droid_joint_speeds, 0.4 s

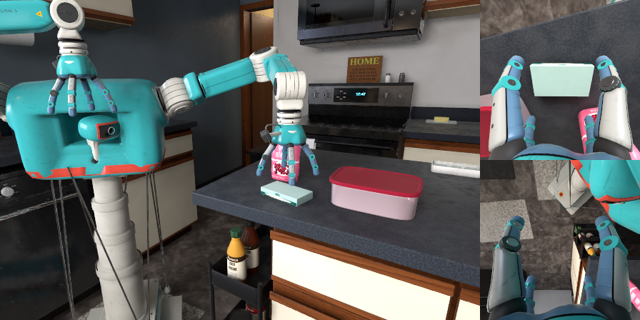R joints 119 24 -61 100 119 -97 17, 288 52 238, 0 -1 -100, 0 100 -1, 126, tips 0 -73 123, 72 0 123, 0 72 123, -72 0 123. L joints 117 102 -125 99 -73 75 -92, 413 554 69, 0 0 -100, -22 -98 0, 126, tips 0 73 123, 73 0 123, 0 -73 123, -73 0 123. Torso joints 418. Camera 1076 301 299, -95 18 -27, 19 98 -2

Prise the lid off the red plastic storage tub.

[0.00, 0.00, 0.00, -0.01, 0.00, 0.00, 0.00, 0.00, 0.000, 0.000, 0.000, 0.000, 0.000, 0.000, 0.000, 0.000, 0.000, 0.000, 0.000, 0.000, -0.02, -0.01, -0.01, -0.02, 0.01, -0.02, -0.03, 0.00, 0.000, 0.000, 0.000, 0.000, 0.000, 0.000, 0.000, 0.000, 0.000, 0.000, 0.000, 0.000, 0.000]
